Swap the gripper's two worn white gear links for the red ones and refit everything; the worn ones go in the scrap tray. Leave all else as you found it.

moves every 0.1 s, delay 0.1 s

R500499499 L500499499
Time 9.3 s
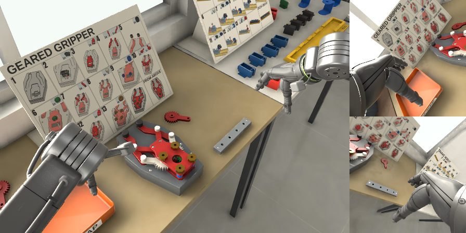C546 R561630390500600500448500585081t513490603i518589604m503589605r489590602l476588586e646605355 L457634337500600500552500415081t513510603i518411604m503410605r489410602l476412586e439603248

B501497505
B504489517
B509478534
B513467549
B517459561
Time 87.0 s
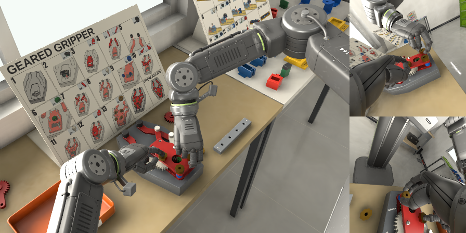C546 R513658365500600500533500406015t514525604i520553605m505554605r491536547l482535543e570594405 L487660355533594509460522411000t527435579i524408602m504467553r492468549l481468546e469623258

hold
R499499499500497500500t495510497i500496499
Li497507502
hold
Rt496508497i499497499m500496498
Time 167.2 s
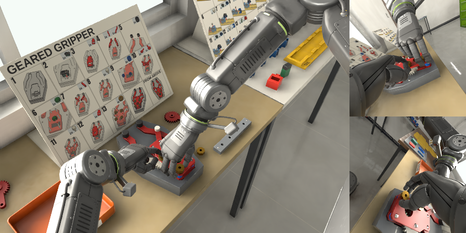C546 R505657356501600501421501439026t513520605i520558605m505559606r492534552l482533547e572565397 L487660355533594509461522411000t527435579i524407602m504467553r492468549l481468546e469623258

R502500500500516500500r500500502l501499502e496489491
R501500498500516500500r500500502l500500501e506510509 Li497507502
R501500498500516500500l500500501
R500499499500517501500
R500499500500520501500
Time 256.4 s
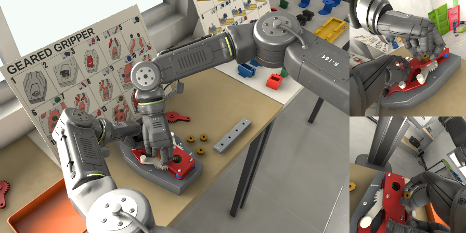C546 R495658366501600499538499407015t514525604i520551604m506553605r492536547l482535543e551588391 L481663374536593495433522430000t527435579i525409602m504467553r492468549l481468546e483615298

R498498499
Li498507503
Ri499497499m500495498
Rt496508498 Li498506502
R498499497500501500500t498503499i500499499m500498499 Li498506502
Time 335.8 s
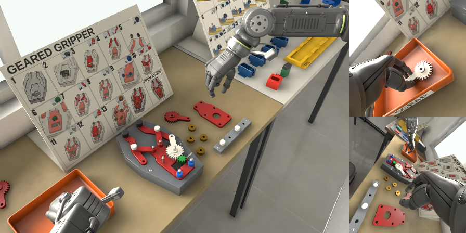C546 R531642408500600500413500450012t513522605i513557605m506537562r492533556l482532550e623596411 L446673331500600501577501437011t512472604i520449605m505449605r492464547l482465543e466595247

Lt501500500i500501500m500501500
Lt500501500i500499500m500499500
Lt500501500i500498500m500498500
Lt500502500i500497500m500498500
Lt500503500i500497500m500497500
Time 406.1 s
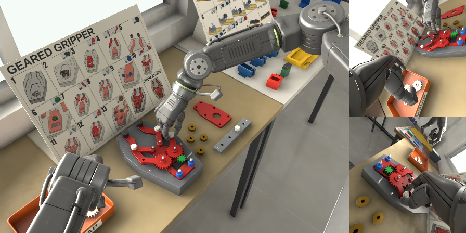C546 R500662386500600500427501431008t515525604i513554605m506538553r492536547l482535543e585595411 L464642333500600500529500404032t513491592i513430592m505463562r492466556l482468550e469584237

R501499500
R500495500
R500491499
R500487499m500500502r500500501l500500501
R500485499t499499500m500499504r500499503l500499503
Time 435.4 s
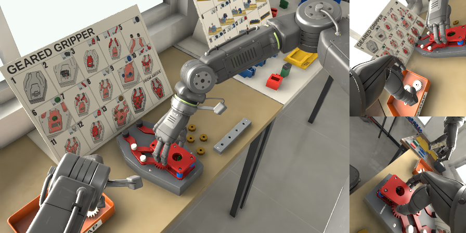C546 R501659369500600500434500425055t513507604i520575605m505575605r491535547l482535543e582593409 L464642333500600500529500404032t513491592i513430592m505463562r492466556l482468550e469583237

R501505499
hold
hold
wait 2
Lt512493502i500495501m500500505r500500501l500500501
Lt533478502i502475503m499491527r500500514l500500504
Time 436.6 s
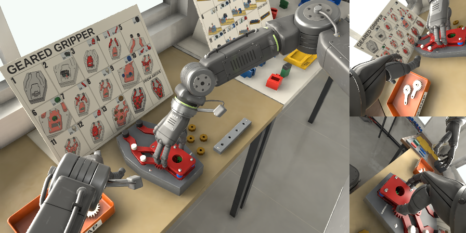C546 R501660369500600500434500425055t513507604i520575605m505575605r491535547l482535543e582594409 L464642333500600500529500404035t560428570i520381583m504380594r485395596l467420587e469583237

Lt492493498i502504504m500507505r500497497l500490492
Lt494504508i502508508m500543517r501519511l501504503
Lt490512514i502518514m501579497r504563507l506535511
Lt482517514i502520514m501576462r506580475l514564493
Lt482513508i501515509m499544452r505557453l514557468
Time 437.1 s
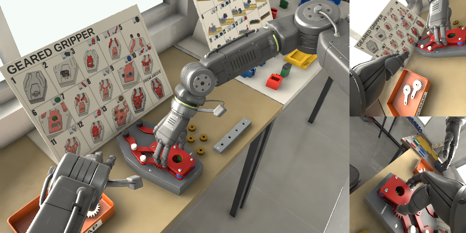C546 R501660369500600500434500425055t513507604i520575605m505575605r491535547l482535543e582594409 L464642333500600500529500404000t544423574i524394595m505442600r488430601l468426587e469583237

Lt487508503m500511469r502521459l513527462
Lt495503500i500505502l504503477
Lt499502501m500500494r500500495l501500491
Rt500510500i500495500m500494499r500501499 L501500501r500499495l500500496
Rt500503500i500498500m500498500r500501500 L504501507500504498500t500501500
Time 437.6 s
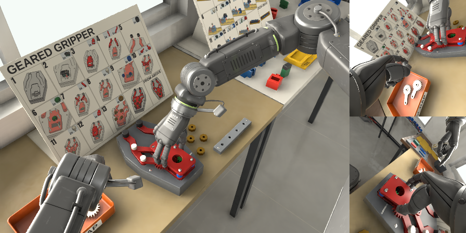C546 R501660369500600500434500425055t513507604i520575605m505575605r491535547l482535543e582594409 L464642333500600500529500404000t528433579i525407601m504467555r492469552l482469547e469583237

Rt500499500i500501500m500501500r500499500 L507502515500510496500t500501500r500500498
Rt500499500i500502500m500502500r500499500 L512505528499520493500t499501500
R501500500t500499500i500502500m500502500 L516507540500528491500
Rt500498500i500503500m500503500 L520510549501534489500
R501500500t500493500i500505500m500505500r500500501l500500501 L523512554503537487500
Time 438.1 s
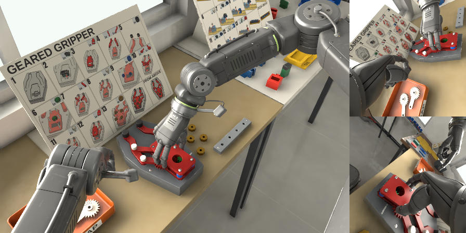C546 R501660369500600500434500425061t513504604i520577605m505577605r491535547l482535543e582594409 L468645345509600497502497400000t527435579i525407602m504467554r492469550l481469546e466588249

Ri500504500m500504500r500500503l501498502 L524514555504538486500
Ri500501500m500502500r500499503l500499504 L524517555506538486500
Rt500499500r500499505l500499503 L523519554507538486500
L522522550509537486500
Rr500500503l500500501 L518527538509534486500
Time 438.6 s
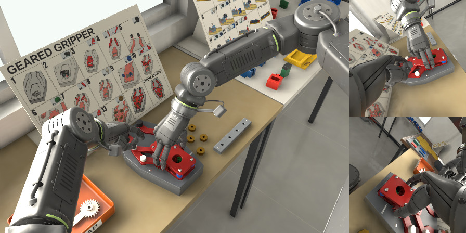C546 R501660369500600500434500425070t513498604i520580605m505581605r492534552l482533547e582594409 L476651365524597494456506411000t527435579i525407602m504467554r492469550l481469546e471606279

Rl500500501 L513531524508528488500
Rr500500502l500500501 L507529510506518492500e534519549
Rl500500501 L504523502
Rl501500501 L501517499502504500500
Rl501500501 L500513498
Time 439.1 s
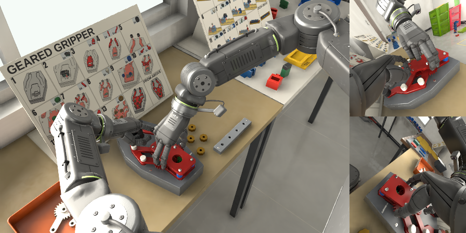C546 R501660369500600500434500425070t513498604i520580605m505581605r492534555l482533548e582594409 L481661373536593494433521429000t527435579i525407602m504467554r492469550l481469546e482615297

Rl500500501
R500499499l500500501
R500494499l500500501 L501502498i499502501
R501488500500502500500
R503482504500509500500e506486500
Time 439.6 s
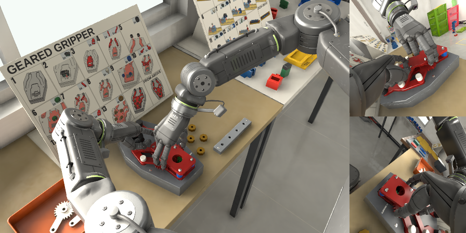C546 R501659369500600500434500425070t513498604i520580605m505581605r492534555l482533550e582593409 L481664373535593494432522430000t527435579i525405601m504467554r492469550l481469546e483616298

R505481510500517500500e514479501 Li498503502
R509484520500528500500e521474501 Li498504502
R513489528500535500500 Li498505502
R516493534500540500500e532484503 Li498505502
R516495536500542500500e534497505 Li498506502
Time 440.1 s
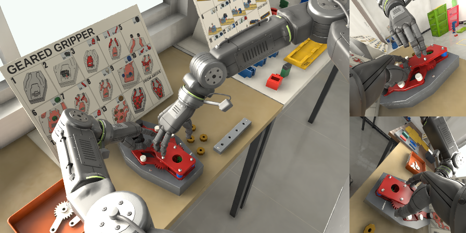C546 R503654376500600500414500449070t513498604i520580605m505581605r492534555l482533550e591584410 L481664373536593495432522430000t527435579i525405601m504467554r492469550l481469546e483616298

R515497535499541500500
R514500534500539500500 Li498506502
R513505532500538500500
R513510530500537500500 Li498506503
R512517529500539500500
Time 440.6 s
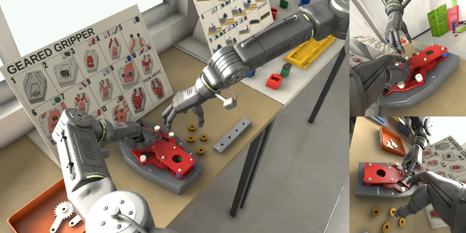C546 R509654390500600500400500502070t513498604i520580605m505581605r492534555l482533550e601587412 L481664373536593495432522430000t527435579i524406601m504467554r492469550l481469546e483615298

R512522528501541499500 Li498507503
R512527527501543499500e493515502
R511528526501541500500e488514501
R509526520501533500500e488513501 Li498507502
R506522513501523500500
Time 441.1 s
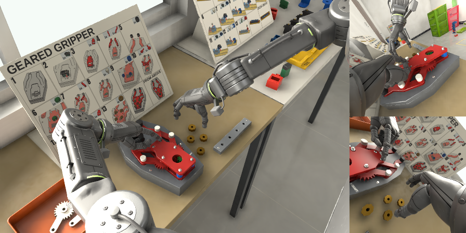C546 R514664402500600499419500558070t513498604i520580605m505581605r492534555l482533550e600592413 L481663373536593495432522430000t527435579i524407602m504467554r492469550l481469546e483616298

R504515506 Li498507502
R502508502 Li498507502
hold
Li498508503
hold
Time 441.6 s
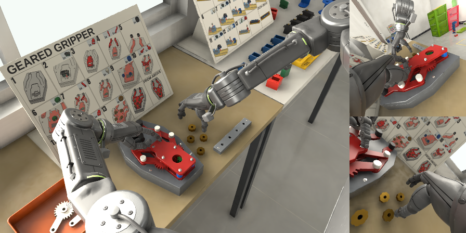C546 R515668404500600500425500566070t513498604i520580605m505581605r492534555l482533550e599595413 L481663373536593495432522430000t527435579i524407602m504467554r492469550l481469546e483615298

hold
hold
hold
R499500499 Li498509503
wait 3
R500505499500501500500t500504500i500497500m500497500
R500511499t500509500i500492500m500492500
R500515499t500513500i500488500m500488500
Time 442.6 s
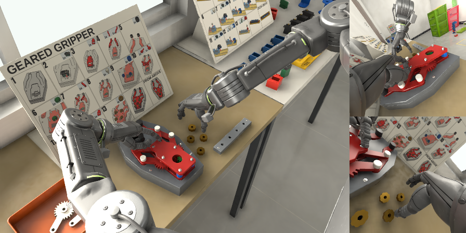C546 R515669404500600500425500567066t513500604i520578605m505579605r492534555l482533550e598595413 L481663373536593495432522430000t527435579i524407602m504467554r492469550l481469546e483615298

R500514499t500512500i500488500m500488500 Li499509503
R500510499t500512500i500488500m500488500
Rt500501500i500499500m500499500 Li498510502
Rt500506499i500497499m500497499r500500499l500500499
Rt500502500i500496500m500495500r500501500l501500500
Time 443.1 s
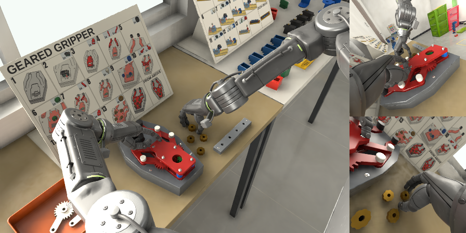C546 R515674404500600500426500567038t513515604i520564605m505565605r492534555l482533550e597597413 L481663374536593495432522430000t527435579i524408601m504467554r492469550l481469546e483615298

Rt500503500m500495500r500500501l500500501 Li498510503
Ri499500500m501500500r500500501l500500501
Rt500506499i499498499m500498499r500500499l500500499 Li498511503
Rt500511498i500495499m500496499r500500497l501500498
Rt501511498i500495499m500495499
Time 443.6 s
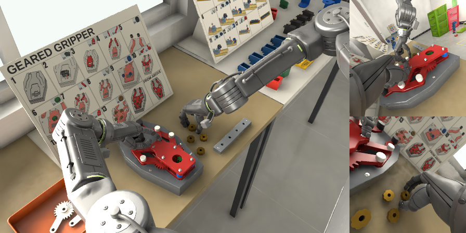C546 R515674404500600500426500567027t513520604i519560605m505560605r492534555l482533549e597597413 L481663374536593495432522430000t527435579i524408601m504467554r492469550l481469546e483615298

Rt500498501i501501501m500500501r500500501l500500501 Li498511504
Rt500494502m500497501
Li497511504
Rt500499500i500499500m500498500 Li497510503
Rt500506499i499496499m500499499
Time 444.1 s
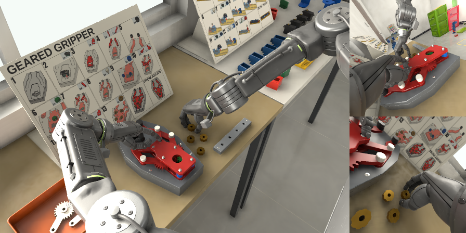C546 R515674404500600500426500567024t513521605i520559606m505555605r492534555l482533550e597597413 L481663373536593495432522430000t527435579i524408602m504467554r492469550l481469546e483615298

Rt500511498i499494499m500497499r500500498l500500498
Rt501513497i499494499m500496498l501500498
Rt501510497m500496498r500500497
Ri500494498m500494498l501500498
Rr500500498
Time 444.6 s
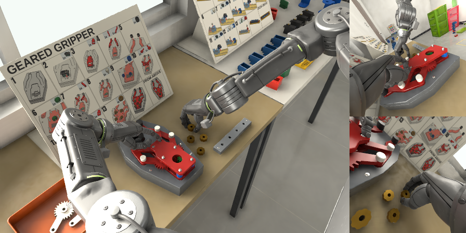C546 R515674404500600500426500567017t513526604i520556605m505555604r492534553l483533548e597597413 L481663373536593495432522430000t527435579i524408602m504467554r492469550l481469546e483615298

R500498499i499494499r500500498l500500498
R500492499500499500500t501510497i499496499r500500498l500500498
R499485499500496500500
R498478496500486500500m499496499r500500498l500500498
R496473492500474500500e512482499 Li498509503
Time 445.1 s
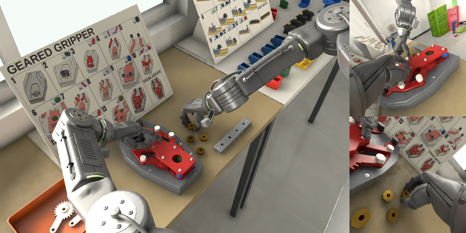C546 R515670404500600500423500564016t513526604i520555605m505554605r492533550l482533545e599596413 L481663373536593495432522430000t527435579i524408602m504467554r492469550l481469546e483615298

R493471485500464500500
R489470480500459500500t501509498i499495499m500495498r500501499l500501499e507482498
R487471476500457500500e504489499
R485472474500456500500
R484474472499456501500 Li498510503
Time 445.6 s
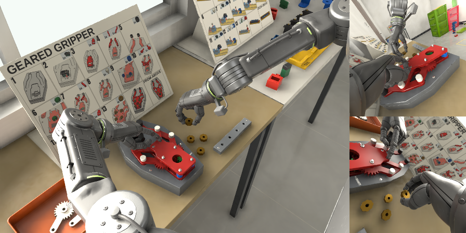C546 R511659396501600500401501515017t513526604i519555605m505554605r492534548l482534543e602590412 L481663373536593495432522430000t527435579i524408602m504467554r492469550l481469546e483615298

R484477471499456501500r499501499l500501499
R483481470499458501500
R483485470499460501500
R483491469499461501500
R483495468499461501500
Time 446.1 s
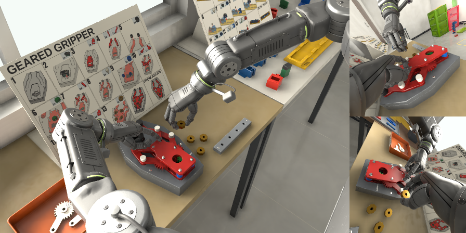C546 R505652386501600500407501463017t513526604i519555605m505554605r491535547l482535542e595589412 L481663373536593495432522430000t527435579i524408602m504467554r492469550l481469546e484615298

R482499466500459501500
R482500464500457500500e457517492
R481501463500456500500e451517488
R482501464499457500500e451515485 Li498510502
R485503470499465501500e457513485
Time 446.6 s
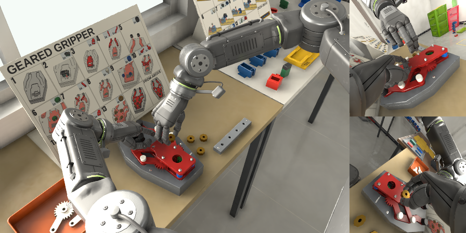C546 R498652373501600501442501418017t513526604i519555605m505554605r491535547l482535542e578595408 L481663373536593495432522430000t527435579i524408602m504467554r492469550l481469546e483616298

R489506478499474501500
R494505487500485501500
Li497510503
hold
hold
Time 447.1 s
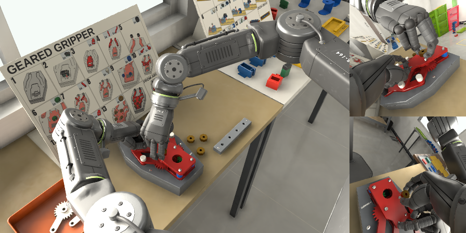C546 R494653366500600500469500405017t513526604i519555605m505554605r491535547l482535542e570598405 L481663373536593495432522430000t527435579i524408601m504467554r492469550l481469546e483616298

Li497510504
hold
R501502500 Li497511504
R502505501500500499500
R502508502
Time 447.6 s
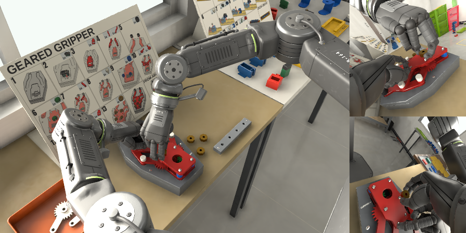C546 R495654366500600500469500405017t513526604i519555605m505554605r491535547l482535542e570598405 L481663373536593495432522430000t527435579i524408602m504467554r492469550l481469546e483616298

R502508502
R501508501 Li498510503
R500506500
R500505499501501500500
R500502499501503500500
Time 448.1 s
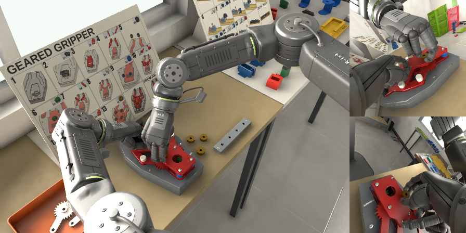C546 R495657366501600500469500405016t513526604i519555605m505554605r491535547l482535542e570600405 L481663373536593495432522430000t527435579i524408602m504467554r492469550l481469546e483616298

R501501499500508500500
R500501499500514500500 L500503498i498510502
R500501499500527500500
R500501499501545500500e520476507
R500501499501557500500e517459503
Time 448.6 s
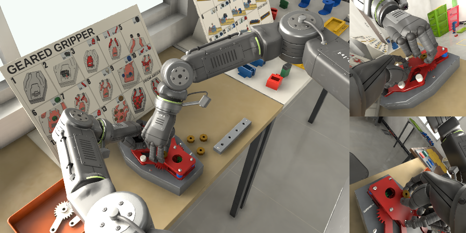C546 R495657366502600501438502421016t513526604i519555605m505554605r491535547l482535542e574597407 L481663373536593495432522430000t527435579i524408602m504467554r492469550l481469546e483616298

R501500498500559501500t500509497i500495499r500501499 Li498511503
R502500498499555501500e504462495 Li498511503
R502501497499554501500e502491499
R501501497499561501500
R499500498500570501500
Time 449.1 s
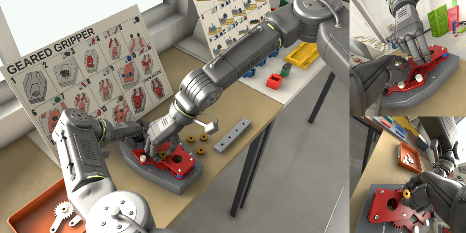C546 R496658366503600501402503481016t511527603i520555605m505555605r491536547l482535542e577586407 L481663373536593495432522430000t527435579i524408602m504467554r492469550l481469546e484616299

R498499499501576502500 Li497511504
R498499498501579502500t504508498m500494498e451494474
R498499498502579502500e439469456
R499500499502579501500e434449438 Li498510503
R500500500503579500500e436445424
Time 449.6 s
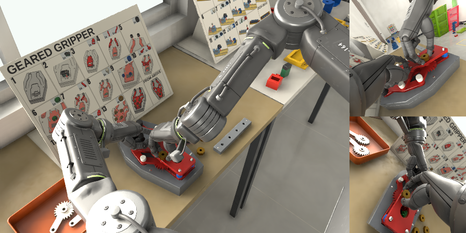C546 R495658366501600498444502583016t511526604i520554605m505554604r491536547l482535542e560581396 L481663373536593495432522430000t527435579i524408602m504467554r492469550l481469546e483616298

R500499500503573499500e446455424
R500498500503551499500
R500498500502528500500e481488468
Li498510503
Rt504511497i499497499m500497499
